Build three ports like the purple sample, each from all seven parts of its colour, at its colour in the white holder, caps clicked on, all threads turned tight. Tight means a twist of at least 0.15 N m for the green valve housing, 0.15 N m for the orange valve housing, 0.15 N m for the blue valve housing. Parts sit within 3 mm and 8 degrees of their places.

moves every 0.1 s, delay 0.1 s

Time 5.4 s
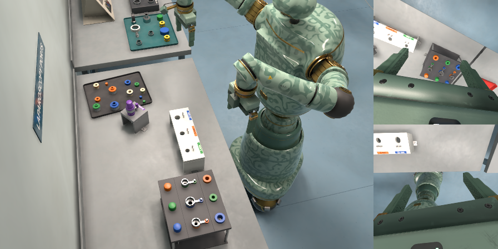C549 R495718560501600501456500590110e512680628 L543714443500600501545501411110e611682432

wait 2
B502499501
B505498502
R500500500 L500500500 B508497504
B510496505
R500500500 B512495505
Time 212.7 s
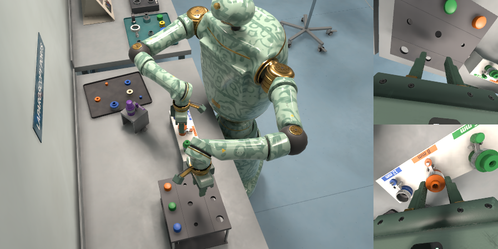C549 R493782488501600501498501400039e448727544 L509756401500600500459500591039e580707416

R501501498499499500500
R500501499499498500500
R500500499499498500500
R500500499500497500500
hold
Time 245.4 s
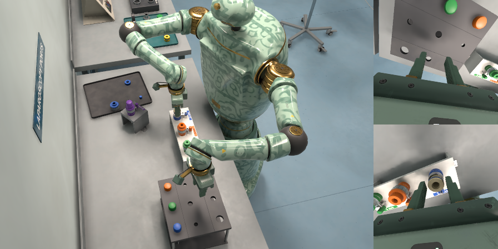C549 R487780511500600501489499599041e437711561 L509756400500600500459500591039e580707416

R501492500
R501497501
hold
hold
R500500500500500500473
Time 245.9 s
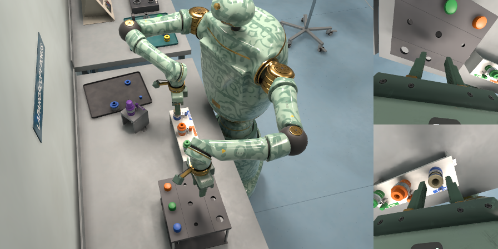C549 R488777510500600501489499599041e438710561 L509756400500600500459500591039e580707416

hold
hold
hold
hold
R501504500
R501509500
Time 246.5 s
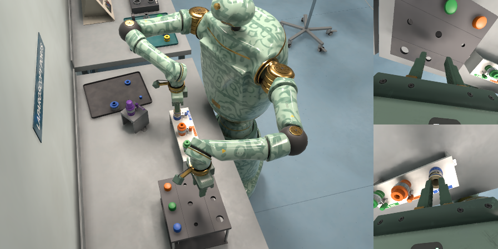C549 R488778510500600501489499599014e438710561 L509756400500600500459500591039e580707416

R500509501
R500509501
R500511501
R500512501
R500513501
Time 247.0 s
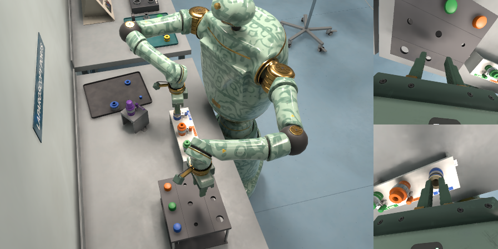C549 R488780510500600501489499599014e438712561 L509756400500600500459500591039e580707416

R500513501
R500513501
R500515501
hold
R500514501
R500509501
R500503501
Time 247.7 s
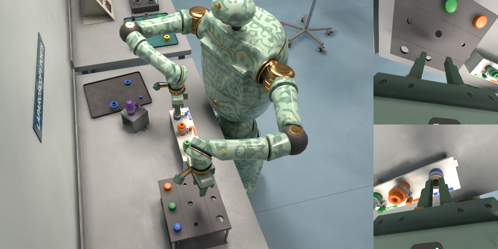C549 R488780510500600501489499599014e438712561 L509756400500600500459500591039e580707415

R500498501
R500495501
R501495501
hold
R500499500
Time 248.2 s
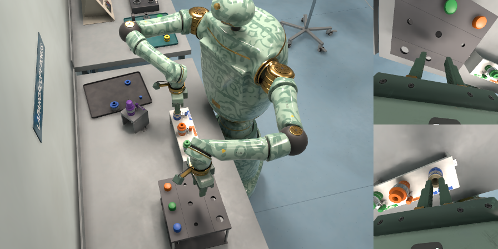C549 R488779511500600501489499599014e438711561 L509756400500600500459500591039e580707415

hold
R500497501499500500540
R496486502499500500540
R490474505500501500540
R474471513500503500511
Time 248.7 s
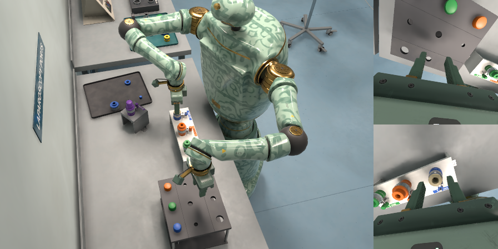C549 R485773511500600500490500599055e437707564 L509756400500600500459500591039e580707416

R457475521500504500500
R448484525500504500500
R446491526500504500500
R445496526501504500500
R443500526501505501500
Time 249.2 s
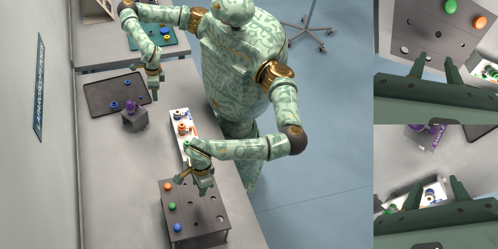C549 R458765524501600500497500600057e433702592 L509756400500600500459500591039e580707416

R443503526500505501500
R444505526500505501500
R444510526500505501500
R445517525500505500500
R449526524500505500500
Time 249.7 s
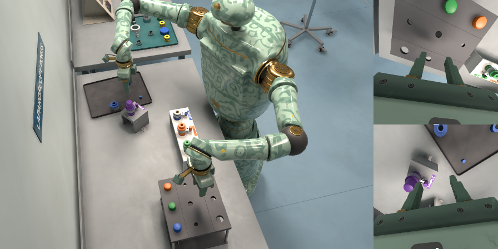C549 R427769538502600499507501600057e435705609 L509756400500600500459500591039e580707415

R454535521501504501500
R463545516501504501500
R474551512500504501500
R485546507500503501500
R494536503
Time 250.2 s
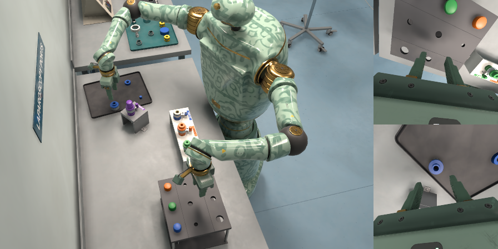C549 R409792546502600500514500599057e435715610 L509756400500600500459500591039e580707415

R499520501
R500506500
R500501500
hold
hold
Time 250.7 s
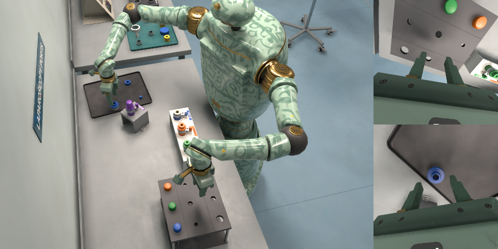C549 R408798546501600500514500599057e434718609 L509756400500600500459500591039e580707416

hold
R500510500
R500520500
R500523500
R500521500
R501512500
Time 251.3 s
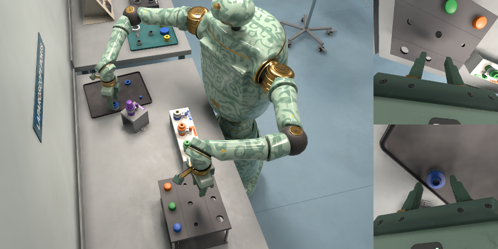C549 R408806546501600500514500599057e434722606 L509756400500600500459500591039e580707416

hold
hold
R500499501500500500473
hold
hold
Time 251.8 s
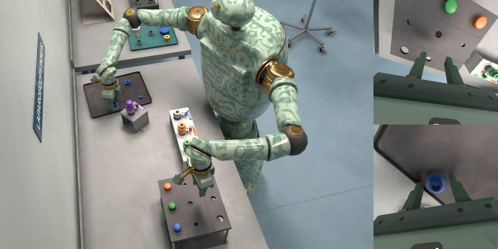C549 R408808546501600500514500599042e434723606 L509756400500600500459500591039e580707416

hold
R501497500
R501485500
R500471500
R500466501
R501469501
